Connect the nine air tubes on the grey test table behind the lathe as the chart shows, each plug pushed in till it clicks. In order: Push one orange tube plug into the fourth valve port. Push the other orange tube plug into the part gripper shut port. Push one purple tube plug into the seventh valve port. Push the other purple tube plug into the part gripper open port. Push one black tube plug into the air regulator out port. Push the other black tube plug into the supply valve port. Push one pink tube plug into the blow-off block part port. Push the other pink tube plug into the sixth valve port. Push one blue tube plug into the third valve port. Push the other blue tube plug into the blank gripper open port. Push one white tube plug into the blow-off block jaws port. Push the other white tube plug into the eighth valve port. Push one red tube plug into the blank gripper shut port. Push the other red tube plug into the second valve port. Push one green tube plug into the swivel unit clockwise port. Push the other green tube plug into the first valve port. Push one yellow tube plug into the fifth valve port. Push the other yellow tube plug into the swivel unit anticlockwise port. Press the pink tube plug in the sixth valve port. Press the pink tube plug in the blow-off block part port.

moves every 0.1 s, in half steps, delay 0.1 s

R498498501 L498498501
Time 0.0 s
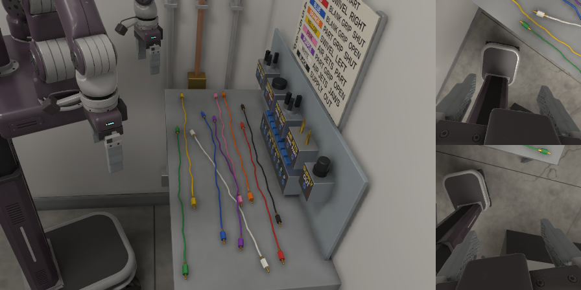C541 R454639397500600500551500414094e423536439 L457654517499600500552500415094e409547525

B503499495
B512495483
B525489467
B536483452
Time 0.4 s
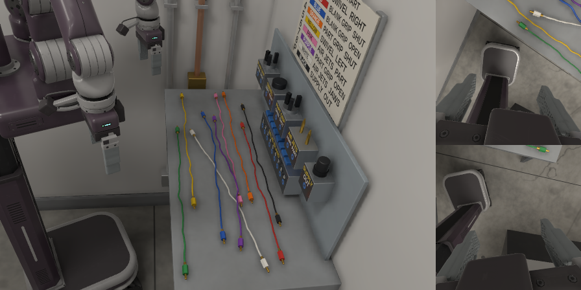C541 R453639395501600500548500412094e425536438 L460653515500600500549500413094e412547525

B544478440
B550475431
B552474428
B550475430
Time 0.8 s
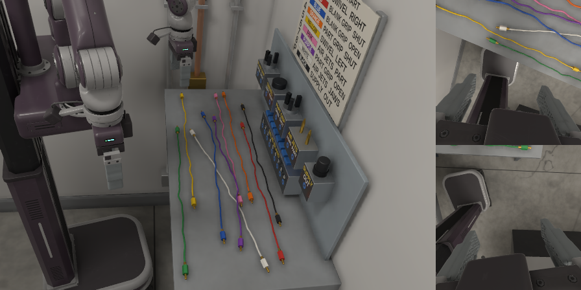C541 R459639384500600500532500405094e436536432 L488654501499600500533500406094e438548520

B546477436
B539481446
L493498504 B529486460
B517492476
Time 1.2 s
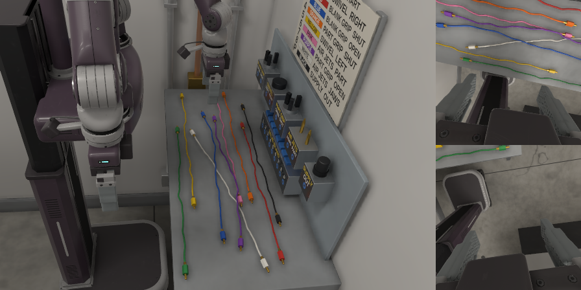C541 R461640372500600500515500401094e447536423 L509654482499600500516500401094e464547509

hold
hold
hold
hold
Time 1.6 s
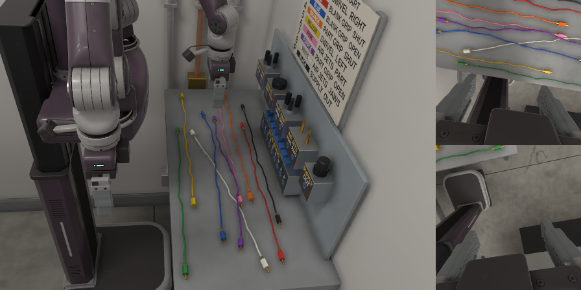C541 R460639371500600500512500401094e449536422 L511654480499600500514500401094e470547506

hold
hold
hold
hold
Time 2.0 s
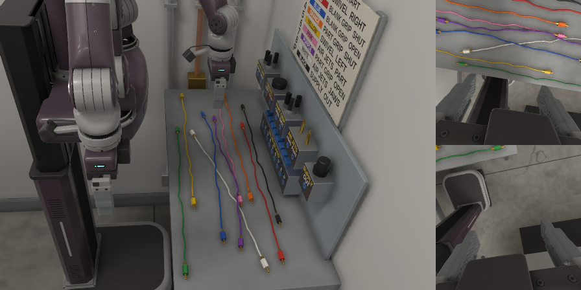C541 R461639370500600500513500401094e449536421 L512654480499600500514500401094e470547506

hold
R497498504
hold
R500506500e499508498 L500508500e500508500
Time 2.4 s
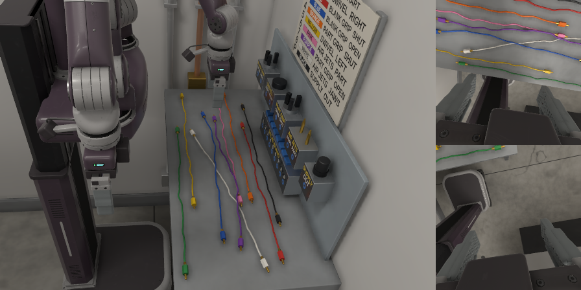C541 R460639371500600500513500401094e449536421 L511654480499600500514500401094e470547506

R498520501e500522500 L501522502e500522500
R499538503e500538500 L499538503e502538499
R499550503e502546495 L499550503e504546498
R499550503e502546495 L497552504e504548498
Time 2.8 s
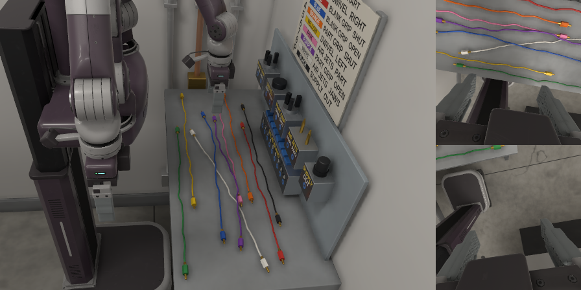C541 R460645371500600500513500401094e449541421 L511660480499600500514500401094e470552506

R499546503e501544497 L499546503e502546499
R499544503e499544498 L499544503e500544500
R499542503e500544500 L498542501e500544500
R499538503e499544503 L498540501e498542501
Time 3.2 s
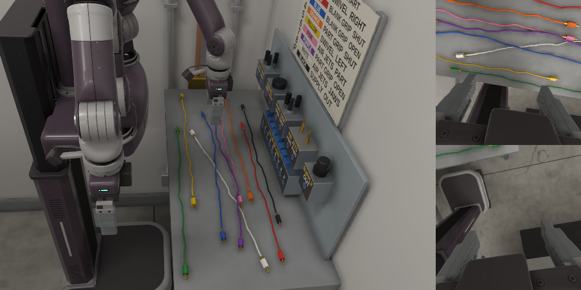C541 R460656371500600500513500401094e449550420 L511670480499600500514500401094e471561506

R498528501e498542508 L499530503e493538504
R498514501e498526508 L499514503e493522504
Re499508503
R499498503
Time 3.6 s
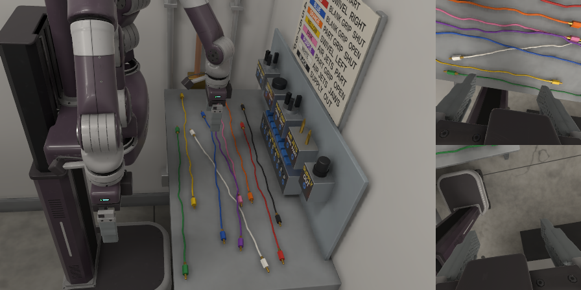C541 R460660371500600500513500401094e449558421 L512675480499600500514500401094e470569506

hold
hold
R511504512499506498460 L500504513502496499460
R525512525498512496460 L503508530503490496460
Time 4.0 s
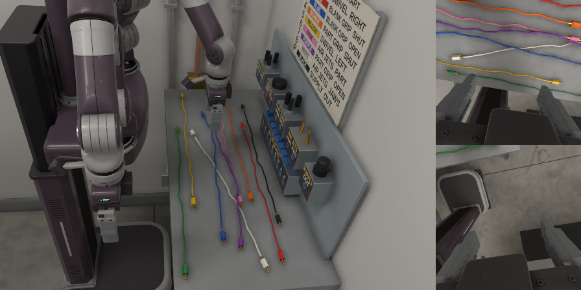C541 R460661371500600500512500401094e449558421 L512675480499600500514500401094e470569506

R544522544495520496460 L507514555506482494460
R562530557494528492463 L510518574510474493470
R574534567493532490500 L513524588510468490500
R579536571494536489500 L513526593510466490500
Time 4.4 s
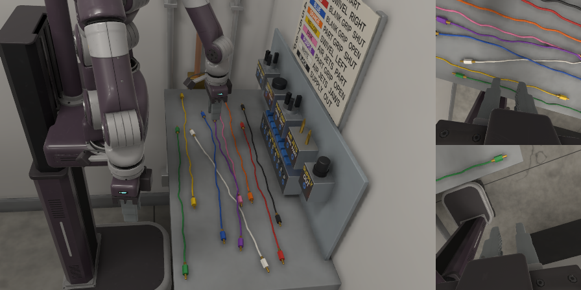C541 R471666380503600496496496400024e450558424 L513679492503600505528504404025e471569509

R582538572494536489500 L514526594510466490500
R582540572496536488500 L513526597510464490500
R580540573495536487500 L514526599510464490500
R581540575496538488500 L513526597510464490500
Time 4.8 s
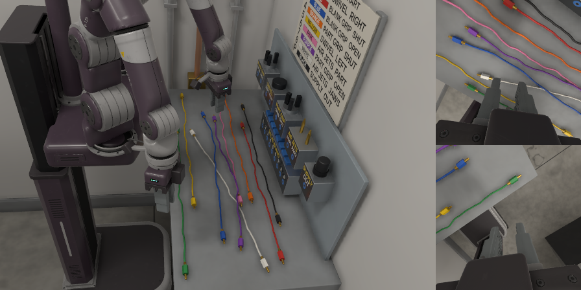C541 R488675394507599490470493405024e455559425 L516684511507599513552507415025e474570515

R582540576496536488500 L512526598511464492500
R580540577496536488500e556536520 L513526597511464492500e516512517
R578542578496536488500 L513524595512464489500
R577542577495536487500 L512524594512464489500
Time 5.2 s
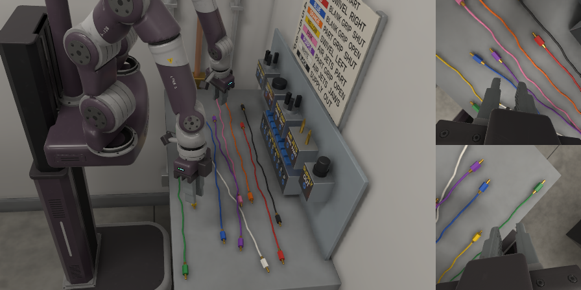C541 R504683409510598482445490417024e466565428 L519690531508597522572509431025e479573522

R575542573495536487500 L511524592513466491500
R574540571492536486500e566548542 L510524590515466490500e516518517
R576540570492536486500 L511522589517466489500
R576540570490536485500 L512522586517466489500
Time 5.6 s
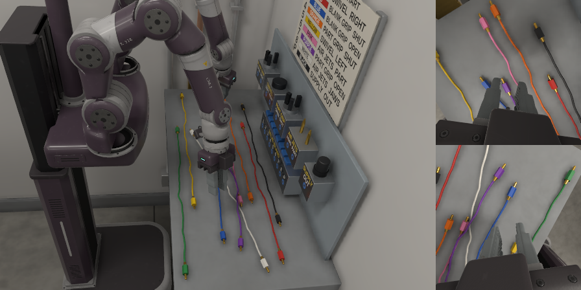C541 R520692424512596473425491435024e477576436 L521696549508594532587509452025e484579529

R574538570487536484500 L510520583519468490500
R570534567484534483500 L508518579521468489500
R569534565484532483500 L508518578523470488500
R564536561484530483500 L507518573525472487500
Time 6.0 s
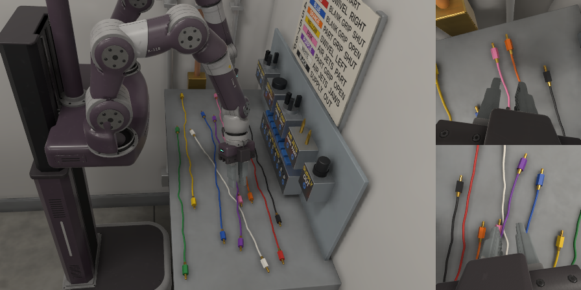C541 R536699438513591461410494457024e490588447 L524701566505589545596507475025e488587535

R551542550483526484500 L509520568526472489500
R538544537484522488500 L508520562526472489500
R522538520491514491500 L504526546525478491500
R508528507496506493500 L502530529521484493500
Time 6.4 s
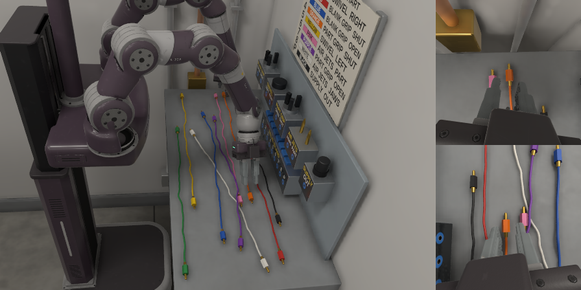C541 R546708448512585448403498475024e499604459 L526705580501580560600503495025e493596539

R500514500 L499528512513490495500
R497504499499500498500 L499520503507496496500
L499510498
L500502500502500499500
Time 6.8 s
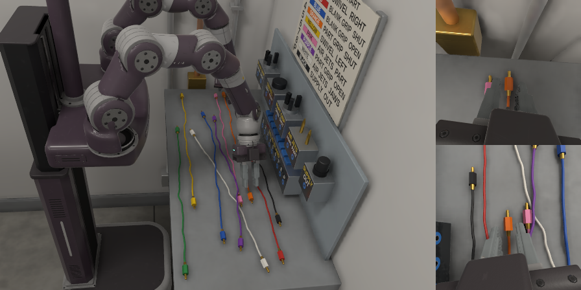C541 R546711448513584447403500476024e501608461 L526711583499575566600500502025e497605539

hold
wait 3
R498498496 L496498497
L496496497
hold
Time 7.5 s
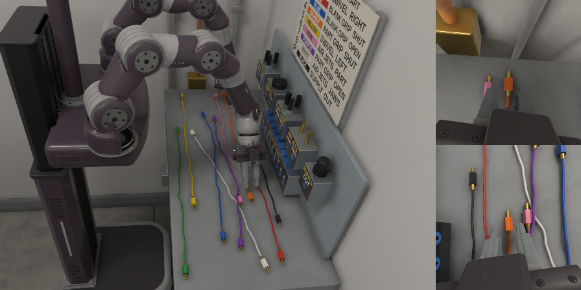C541 R546711448513584447403500476024e501608461 L526711583499575567600500502025e497606539

R497498499
hold
hold
R499504494500502500500 L500506504
R503512489500504500500 L502516508502502499500
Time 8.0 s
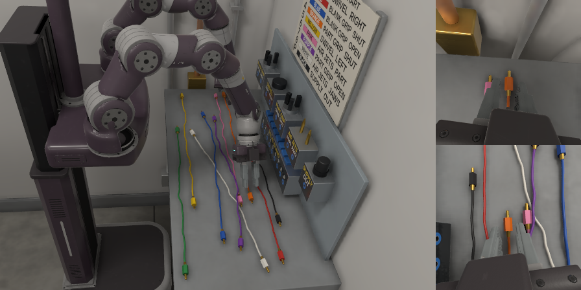C541 R546711448513584447403500476024e501608461 L526711583499575567600500501025e497605539

R504520486500506500500 L504526512
R503526485502506499500 L505530513
R501526488 L501530511500502500500
R500522496 L499524503
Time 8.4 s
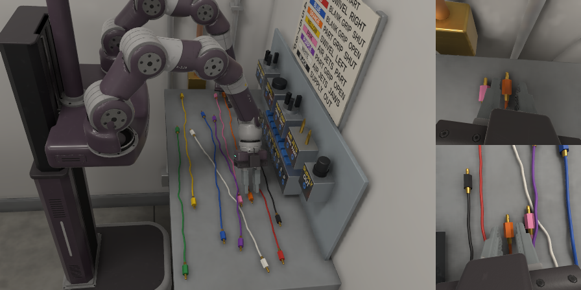C541 R547716445511584447402500480024e503611460 L527717585499574567600500501025e498610541

R497514499 L497514499
R497508499 L497508499
R497502499500502500500
R499500498
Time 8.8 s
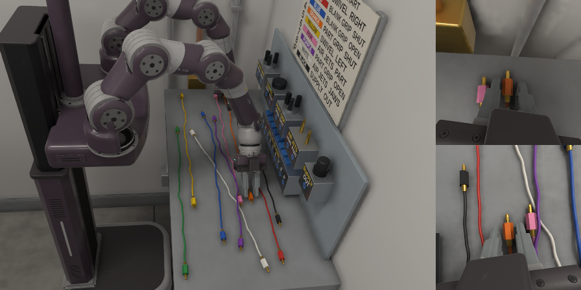C541 R547719445511584447402500480024e504614460 L527720586500574567600500500025e499614541

hold
hold
R497498499499500498476 L499498498500500500475
hold
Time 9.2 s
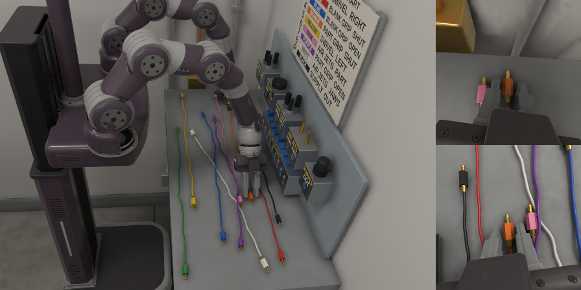C541 R547719445510584447402500481024e504615460 L527720586500574567600500500023e499614541

hold
hold
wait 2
R497488499501498502500 L496486500499502498500
R495476498503498501500 L495472498497502499500
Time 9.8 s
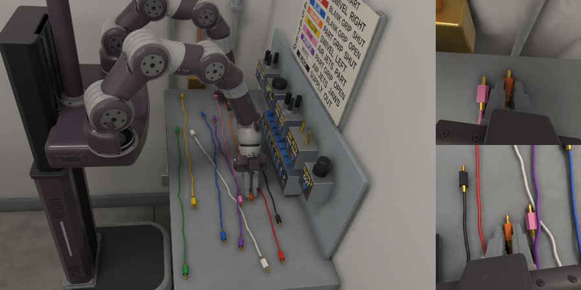C541 R547719445511584446402500481014e504615460 L527720586500574567600500500015e499614541

R493456499505494502500 L493450495494506501500
R493440499508488502500 L494434489489512501500
R496426500514480504500 L499428480485518501500
R496422502514474506500 L501430472481524503500
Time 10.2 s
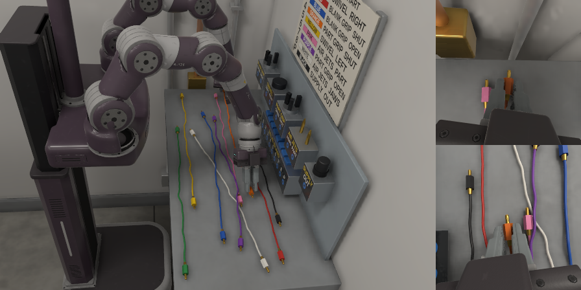C541 R546711445512586450403500476014e501606458 L527711585504577564600500495015e495604541

R497424504514470506500 L503436462480530504500
R494426506514468506500 L502444453478532505500
R490430507513464507500 L501454438480534506500
R486434508511462508500 L501462425485534506500
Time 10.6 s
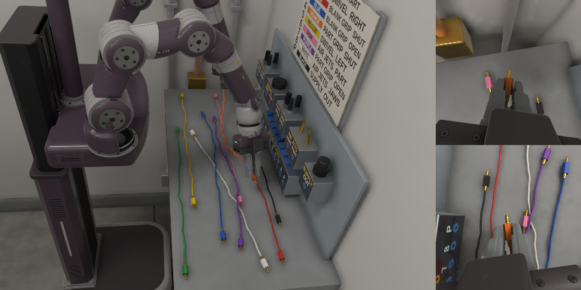C541 R545695446519591463410500456014e493591452 L527698577513585551597500475015e486589540

R485440510508462507500 L499472414487536505500
R485446510506462508500 L502480410488536507500
R491456514506462506500 L508490409491538505500
R500466516505462504500 L516502407493538504500e504492466
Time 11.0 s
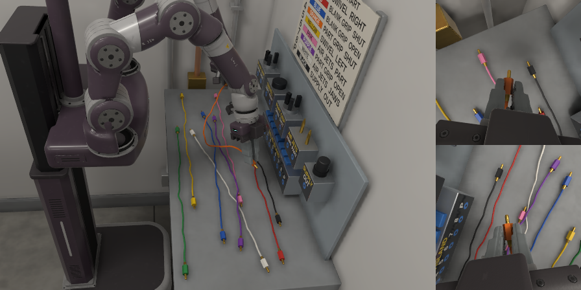C541 R542683448523594474426500433014e484580448 L528692561521590538588500452015e480580534

R505474518502462504500 L520512405495538503500e512504464
R505480518501460502500 L524516405496538502500e513512461
R505484518500460500500 L525518403499538498500e506516456
R505482518500462496500 L525516403502538495500e508520455
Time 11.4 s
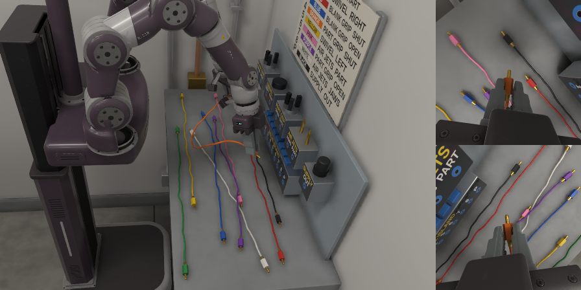C541 R543678452526595483447499415014e481575446 L532694542528592529572500430015e482580527

R505480518499462494500e492492498 L523516404503538494500e501522456
R505480518499462494500e486490496 L522516406502538492500e502516474
R503482519498462492500 L523514408503538489500
R504482520499462489500 L523514408504538486500
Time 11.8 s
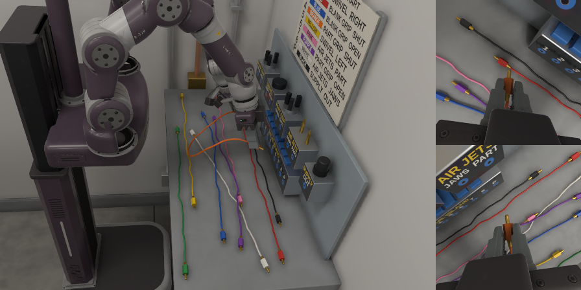C541 R545674455533594490473500404014e478572445 L537697523538590522551500414015e482584517

R503482519500464487500 L522514409505536484500
R502482517500466484500 L521512412506534481500
R504486516500466484500 L523514420504532478500
R507494517500470484500 L526520429504532478500
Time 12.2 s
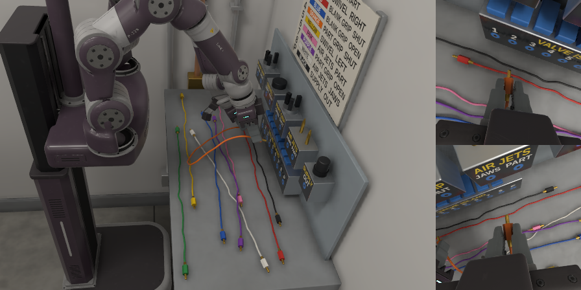C541 R546671459544590499499500400014e474571444 L542701505552584515528500404015e480592509

R515508515501476486500 L536530449503526480500
R519518510503484489500 L543536470500518484500
R517520507502490492500 L536532487499510489500
R512514505 L524522498499506494500
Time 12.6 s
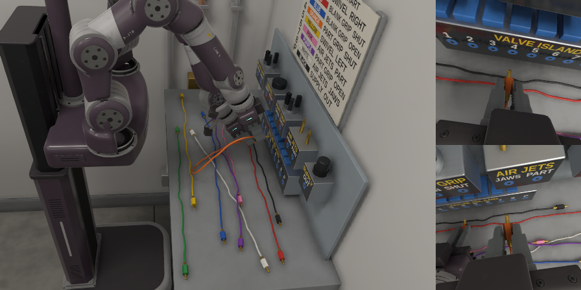C541 R549672462551585509516500401014e474573443 L549707494565576507511500401015e480603506

R504506503e503508501 L510508502e500520504
Re505502502 Le497510504
hold
hold
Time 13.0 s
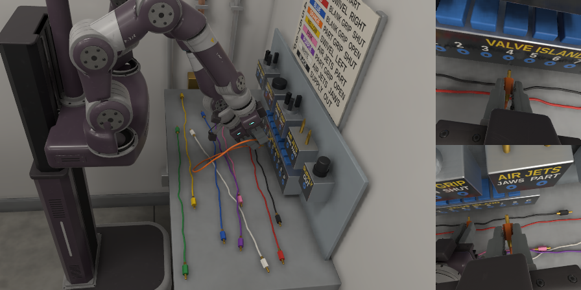C541 R551674462553584510518500402014e475575443 L552710494567574505508499400015e480608507

L500500500
hold
hold
R497498504
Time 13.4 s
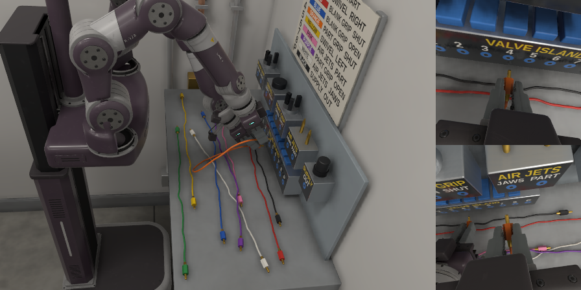C541 R551674462553584510518500402014e475575443 L553710494567574505508499400015e481608507

hold
hold
hold
L500498500
L504498503500498500500
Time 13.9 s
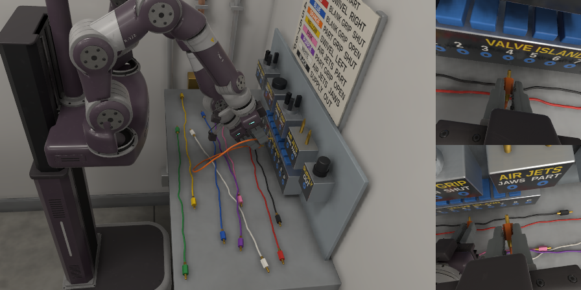C541 R551674463553584510518500402014e475575444 L553710494567574505508499400015e481608507

L506496503
L505498504
L505496504
L507496505500498500500
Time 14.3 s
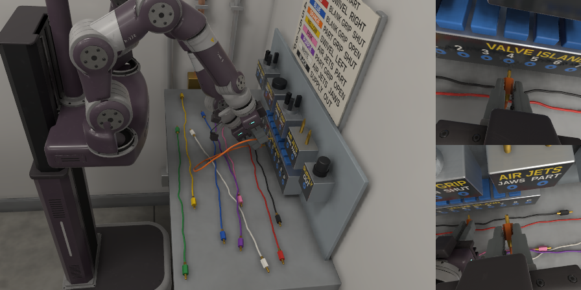C541 R551674463553584510518500402014e475575444 L554710494567574506509499400015e481608507

L506496503
L506498503
L506498503
L508498502
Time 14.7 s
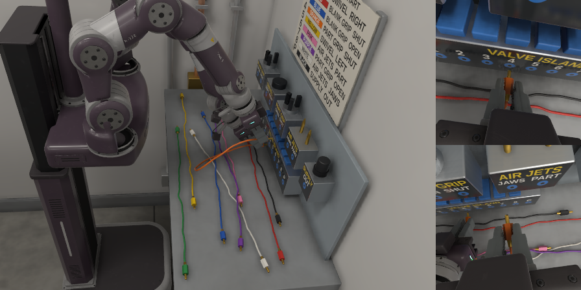C541 R551674462553584510518500402014e475575444 L556710495566575506510499401015e482608507

L510498502
L511498503
L511498503
L508496502
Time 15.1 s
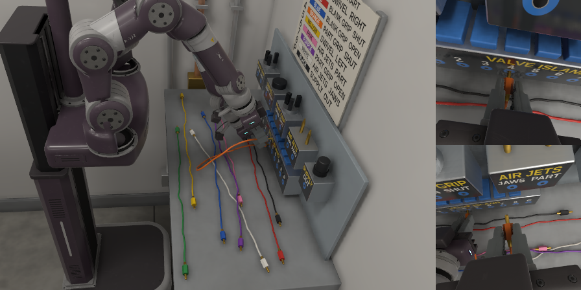C541 R551674463553584510518500402014e475575444 L558710495566575506510499401015e484609507

L511496503
L515496503
L515496503
L515496503
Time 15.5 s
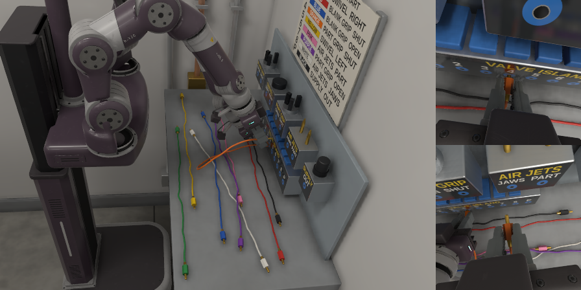C541 R551674462553584510518500402014e475575444 L560710496566575506510499400015e485609507

L520496503
L522494504
R503500501 L527494504
L525494505
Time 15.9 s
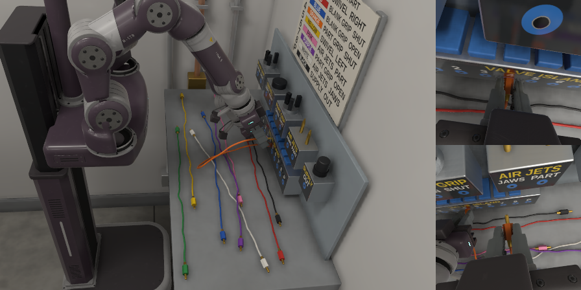C541 R550674462553584510518500402014e475575444 L561710496565576506510499400015e486609508

L530494505
L534494504
L503498501501500497500
hold
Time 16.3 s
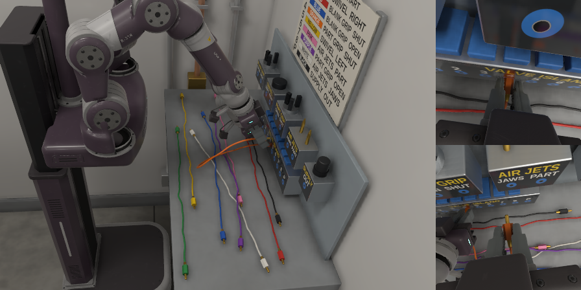C541 R550674462553584510518500402014e475575443 L561710496564577506510499400015e488609508

hold
hold
hold
hold
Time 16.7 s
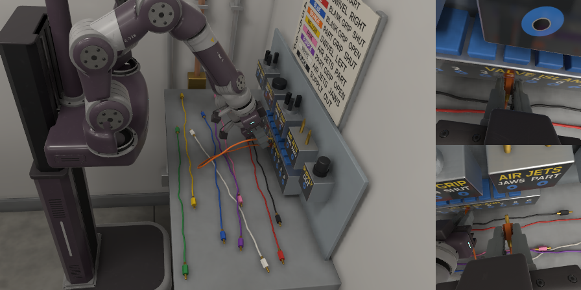C541 R551674462553584510518500402014e475575444 L561710496565576506510499400015e487609507

hold
L503494501500500496510
L500494500500500496506
L496496500
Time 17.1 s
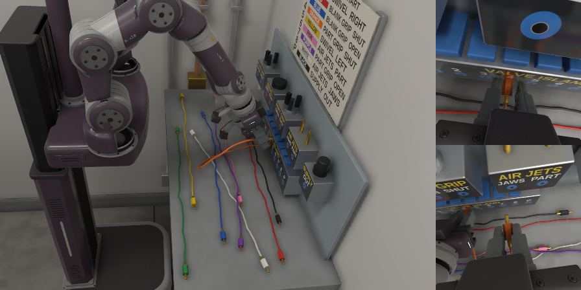C541 R551674462553584510518500402014e475575444 L562709496566575506510499400022e486609508

L490490498501498497503
L482478500500498500500
L471466504499496503500
R497500506 L461458516497492504500
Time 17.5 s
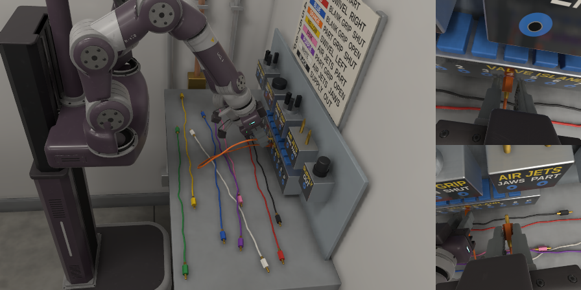C541 R551674462553584510518500402014e475575443 L559706496566575507511499401024e484608507

R497500515 L453454532498484505500
R496502534 L449460557497476511500
R497506554 L449468575497472515500
R499510571 L449476586497468515500
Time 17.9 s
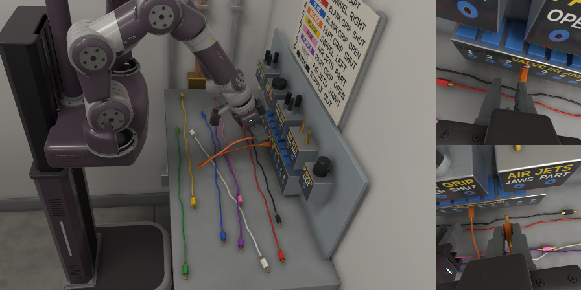C541 R551675467553584510518500402014e475577445 L550698504561578513523498403024e479597510

R501514574 L451480590497466515500
R510514561 L451482587497468515500
R518512542502500499500 L454484579497470515500
R521508523e513512511 L463488558497476511500e507468521
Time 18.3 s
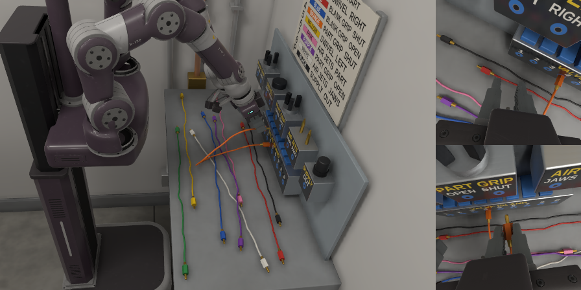C541 R552678481553584509518500402014e476583451 L540694522549585522544498410024e476587517

R515506508 L475492538499484507500
R509502500 L487496518
hold
L496498502
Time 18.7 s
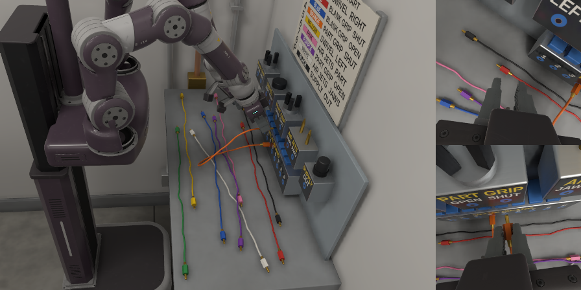C541 R556679483553584510518500402014e479585453 L537693528543587526552499415024e477583520

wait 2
R497498499
R500496500
R503496501
R506496499
